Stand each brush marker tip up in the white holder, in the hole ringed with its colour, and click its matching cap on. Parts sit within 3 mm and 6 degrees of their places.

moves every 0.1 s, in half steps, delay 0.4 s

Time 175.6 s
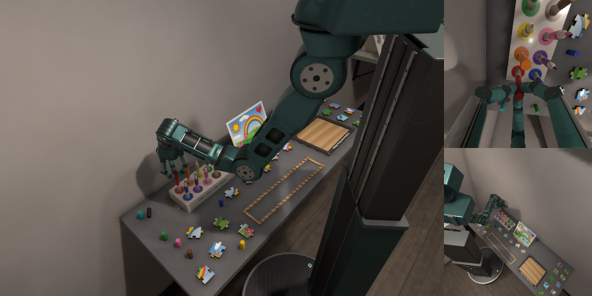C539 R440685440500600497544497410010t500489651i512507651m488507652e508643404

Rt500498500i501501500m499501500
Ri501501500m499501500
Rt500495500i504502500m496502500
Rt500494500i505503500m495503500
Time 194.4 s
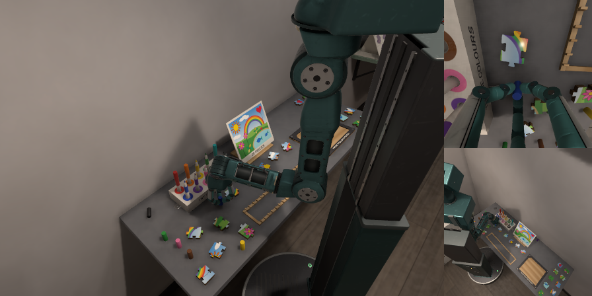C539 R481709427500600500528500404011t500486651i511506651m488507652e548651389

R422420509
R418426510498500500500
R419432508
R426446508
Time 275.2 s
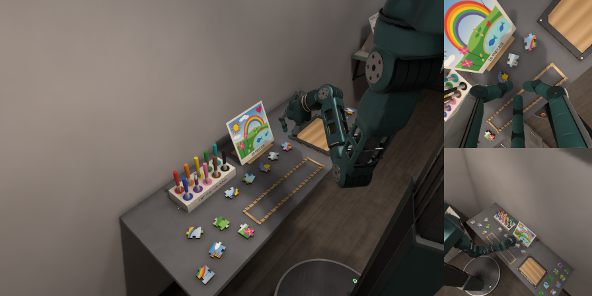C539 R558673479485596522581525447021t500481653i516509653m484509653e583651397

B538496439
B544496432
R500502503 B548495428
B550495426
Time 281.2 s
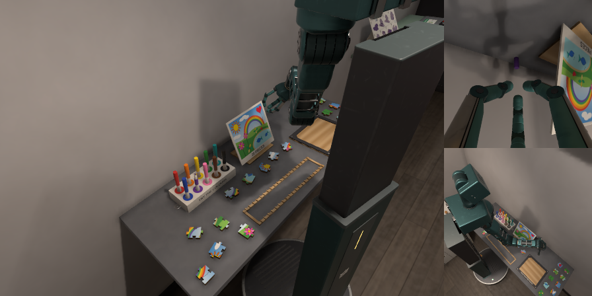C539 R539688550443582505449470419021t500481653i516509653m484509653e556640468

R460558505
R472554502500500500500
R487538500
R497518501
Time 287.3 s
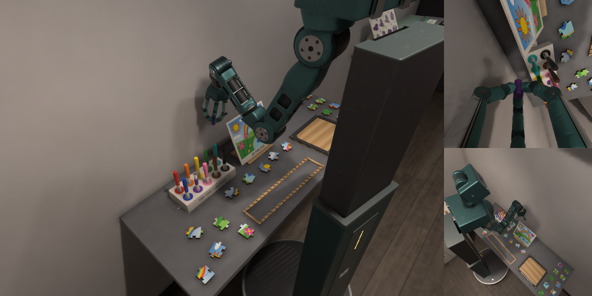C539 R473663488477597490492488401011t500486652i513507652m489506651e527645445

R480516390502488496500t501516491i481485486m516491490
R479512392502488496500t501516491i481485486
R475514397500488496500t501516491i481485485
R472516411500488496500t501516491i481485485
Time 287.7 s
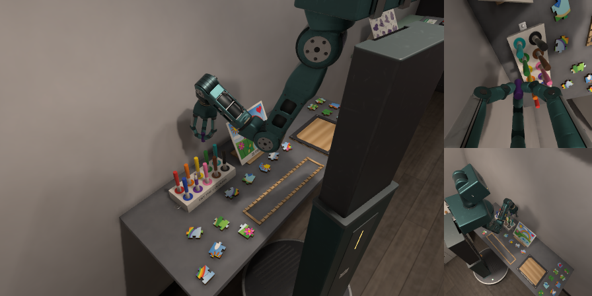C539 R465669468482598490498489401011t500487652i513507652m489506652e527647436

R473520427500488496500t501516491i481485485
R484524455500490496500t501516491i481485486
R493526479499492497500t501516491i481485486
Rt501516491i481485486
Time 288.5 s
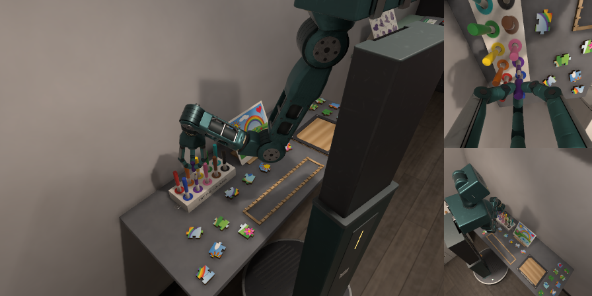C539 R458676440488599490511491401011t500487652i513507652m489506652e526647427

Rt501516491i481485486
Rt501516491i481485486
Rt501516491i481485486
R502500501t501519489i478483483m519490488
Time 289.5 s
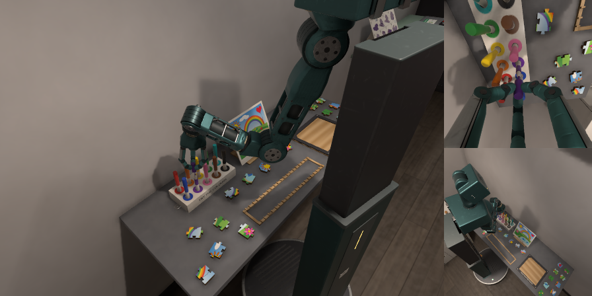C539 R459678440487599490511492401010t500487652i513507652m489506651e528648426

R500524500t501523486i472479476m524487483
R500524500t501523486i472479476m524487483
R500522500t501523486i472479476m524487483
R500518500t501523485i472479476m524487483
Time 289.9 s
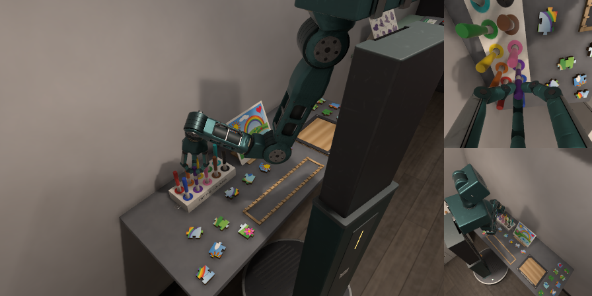C539 R459683440486599491511492401010t500487652i513507652m489506651e531648426

R500512500t501523486i472480477m524487483
R502508501t501523486i472480477m524487483
R502502501t501523486i472480477
R500494500t501523486i472480477m524487484
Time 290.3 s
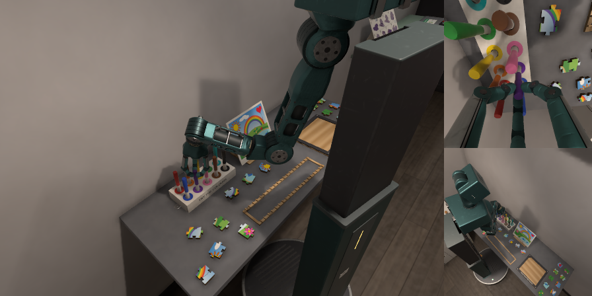C539 R459687440486599491512493401010t500487652i512507652m489506651e532648426

R498492499t501523486i472480477m524487484
R498490499t501523486i472480477m524487484
Rt501523486i472480477m524487484
R502496501t501523486i472480477m524487483
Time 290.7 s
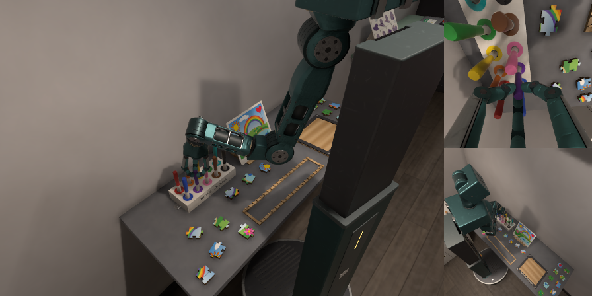C539 R459687440486599491511492401010t500487652i512507652m489506651e532649426

Rt501523486i472480477m524487484
Rt501523486i472479477m524487484
Rt501523486i472479477m524487484
Rt501523486i472479477m524487484
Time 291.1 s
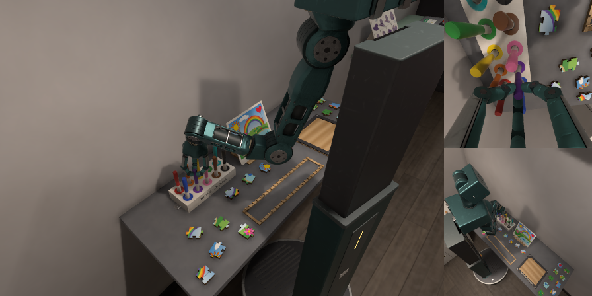C539 R459685440486599491512492401010t500487652i512507652m489506651e531648426

Rt501523486i472479477m524487484
Rt501523486i472479477m524487484
Rt501523486i472479477m524487484
R500504500t501523486i472479477m524487484
R500508500t501518490i478484484m518490489
R500508500t500506497i492494496m507497497
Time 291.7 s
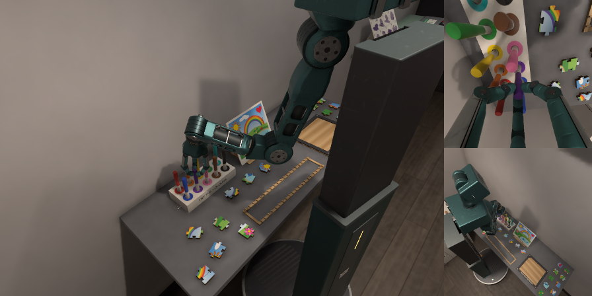C539 R459685440486599491511492401010t500487651i512507652m489506651e531648426

Rt500499500i501500500m499500500
Rt500499500
Rt500499500i501501500m499501500
Rt500498499i501501499m498501499
Rt500496499i503502499m496502499
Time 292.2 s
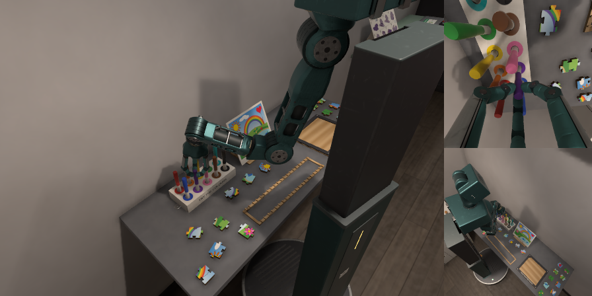C539 R459686440486599491512492401012t500486652i513508652m489506652e532649426

Ri503502499
Ri502501500m497502500
Rt500499501i501501501m498501501
Rt500499501m498501501
R500494500t500499501
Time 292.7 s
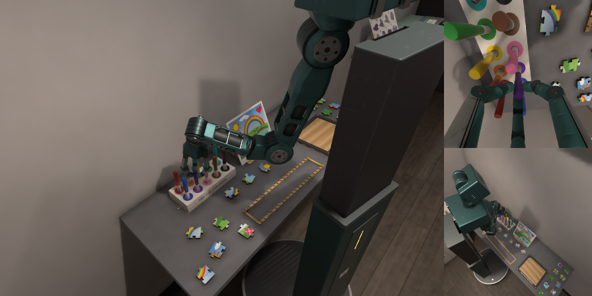C539 R459686440486599491512492401019t500482651i516509652m486508651e532649426

R500486500m499501501
R500474500t500499500
R500470500
R500478500
hold
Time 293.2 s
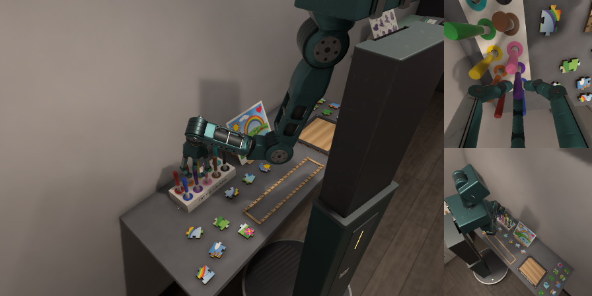C539 R459686440486599491511492401024t500480652i518510652m483510652e531648426

hold
hold
R501490498503500504500
R504480495507500508500
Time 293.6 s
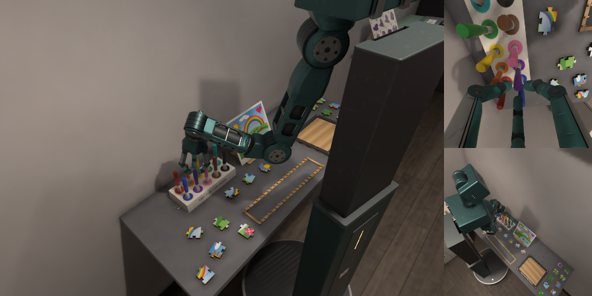C539 R459681440486599491512493401025t500479652i518510652m482510653e530648426

R512472488512500512500
R524468478515500516500
R541464462521500521500
R555462447524500523500t500497500i503502500m497502500
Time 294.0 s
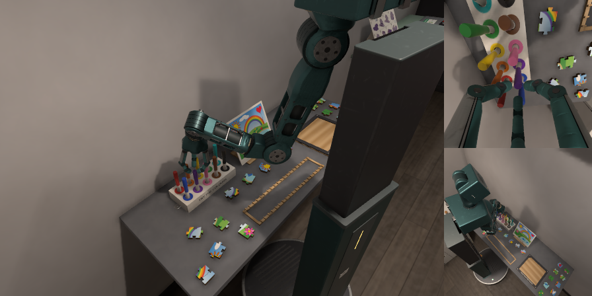C539 R459679440483598493512495401025t500479652i518510652m482510653e531648426

R563460439525500526500t500492500i508504500m493504500
R562464441524500525500t500488500i511506500m490506500
R549480455521500521500
R530496470518500518500
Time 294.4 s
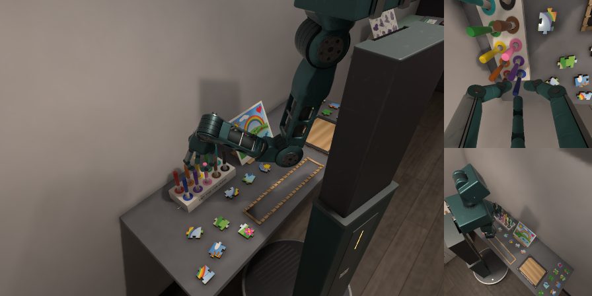C539 R466671433470595507511511401026t500478652i518510652m482511653e542651423

R514510485514500513500
R506516492509500509500
R502512496
hold
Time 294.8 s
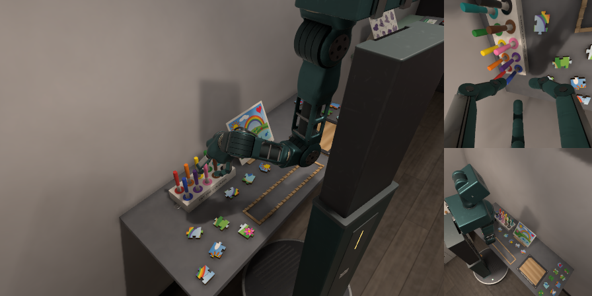C539 R476666423455586522508528404049t500467652i528516653m472516653e553651426

hold
hold
hold
hold
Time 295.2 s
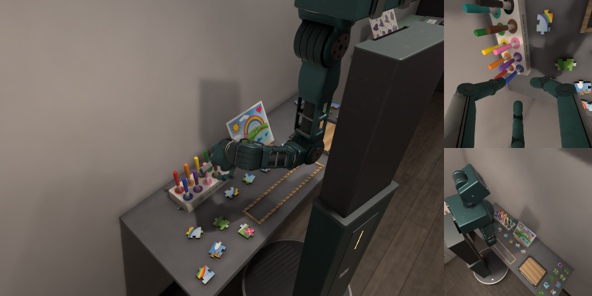C539 R477668422451583525506532406050t500467652i529517653m472516653e555651427

hold
hold
hold
hold
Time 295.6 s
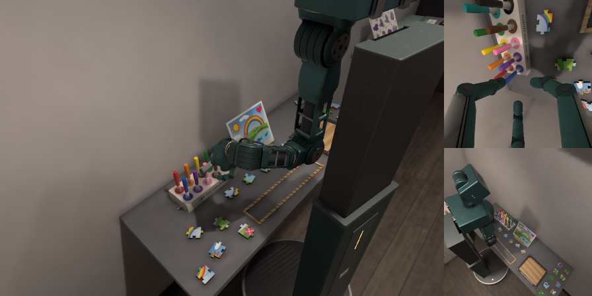C539 R477668422451584525507532406050t500467652i529517653m472516653e555651427

hold
hold
hold
hold
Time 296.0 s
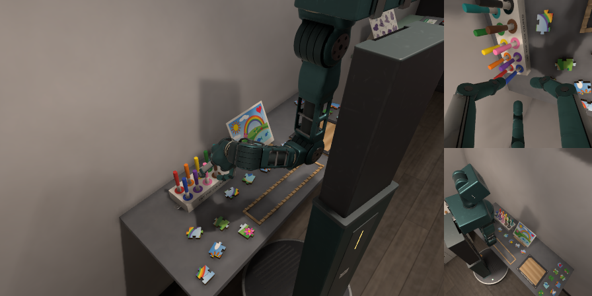C539 R477668422451584525507532406050t500467652i529517653m472516653e555651427

done
